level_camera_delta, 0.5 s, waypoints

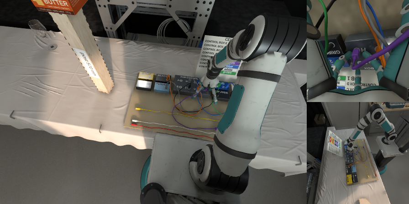R 355 788 516, 13 99 2, -29 2 96, 134, tips 0 -118 127, 112 -37 129, 12 17 147, -50 69 146, -21 -7 146. Base. Camera 870, 0 88 47, 100 0 0

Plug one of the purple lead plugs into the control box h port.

R504474498498500514502t500500500m501501500r500500500l500500500 B500500500
